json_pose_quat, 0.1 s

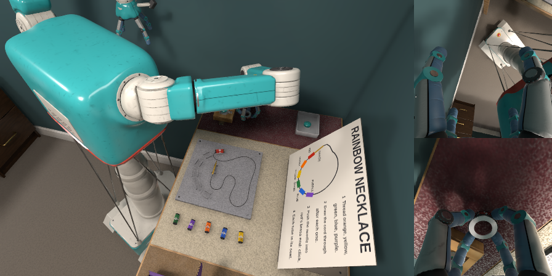R 455 -294 34, 1 0 -100, -97 -24 -1, 39, tips 0 -26 123, 26 0 123, 0 27 123, -27 0 123. L 269 112 343, 0 0 -100, 0 -100 0, 126, tips 0 73 123, 73 0 123, 0 -73 123, -73 0 123. Base. Camera -220 -668 841, 45 41 -79, 64 -76 -3
{"right": {"position": [0.455, -0.294, 0.034], "rotation": [0.003, -0.788, 0.616, -0.002], "gripper": 0.039, "thumb": [0.000, -0.026, 0.123], "index": [0.026, 0.000, 0.123], "middle": [0.000, 0.027, 0.123], "ring": [-0.027, 0.000, 0.123]}, "left": {"position": [0.269, 0.112, 0.343], "rotation": [0.001, 1.000, 0.000, 0.000], "gripper": 0.126, "thumb": [0.000, 0.073, 0.123], "index": [0.073, 0.000, 0.123], "middle": [0.000, -0.073, 0.123], "ring": [-0.073, 0.000, 0.123]}, "base": [0.000, 0.000, 0.000]}

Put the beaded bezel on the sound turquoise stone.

{"right": {"position": [0.449, -0.282, 0.065], "rotation": [0.004, -0.848, 0.529, -0.001], "gripper": 0.025, "thumb": [0.000, -0.016, 0.119], "index": [0.013, 0.000, 0.118], "middle": [0.000, 0.015, 0.118], "ring": [-0.013, 0.000, 0.118]}, "left": {"position": [0.268, 0.112, 0.343]}}
